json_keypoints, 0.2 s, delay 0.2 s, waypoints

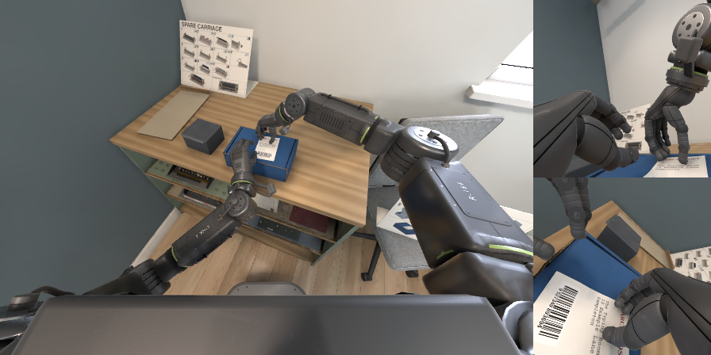R 619 1 890, 3 4 -100, 50 87 5, 26, tips 14 20 105, 18 59 105, 3 59 106, -11 59 102, -23 61 92. L 527 44 932, 87 -26 -41, -48 -38 -79, 19, tips 13 -23 105, 18 -54 106, 3 -55 106, -11 -54 102, -23 -57 92. Base. Head 0 54. Camera 122 0 1340, 58 0 -81, 0 -100 0
{"right": {"points": [614.5, -3.8, 1010.2, 607.1, -19.2, 889.2, 630.2, 21.0, 891.6], "thumb": [14.3, 19.8, 105.2], "index": [18.0, 59.1, 105.3], "middle": [3.2, 58.6, 105.6], "ring": [-10.5, 59.3, 102.3], "little": [-23.5, 61.1, 92.1]}, "left": {"points": [422.6, 75.0, 981.8, 518.0, 36.6, 917.0, 536.8, 51.4, 947.5], "thumb": [12.7, -23.2, 104.9], "index": [17.8, -54.2, 105.5], "middle": [2.9, -54.9, 105.6], "ring": [-10.6, -54.4, 102.0], "little": [-23.0, -57.2, 92.0]}, "base": [0.0, 0.0, 0.000], "head": [-0.001, 0.950]}

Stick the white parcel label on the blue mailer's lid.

{"right": {"points": [615.5, -5.6, 999.8, 608.2, -20.6, 878.7, 631.7, 20.5, 881.4], "thumb": [9.2, 17.7, 105.3], "index": [18.0, 59.0, 105.4], "middle": [3.2, 58.6, 105.7], "ring": [-10.6, 59.1, 102.2], "little": [-23.4, 60.2, 91.8]}, "left": {"points": [441.2, 74.0, 1009.2, 523.8, 39.2, 928.7, 537.5, 41.2, 944.6], "thumb": [12.8, -32.3, 104.9], "index": [17.8, -44.7, 105.6], "middle": [2.9, -45.0, 105.8], "ring": [-10.6, -46.1, 102.1], "little": [-23.1, -48.1, 91.5]}, "base": [0.1, -0.4, 0.000], "head": [-0.001, 0.949]}
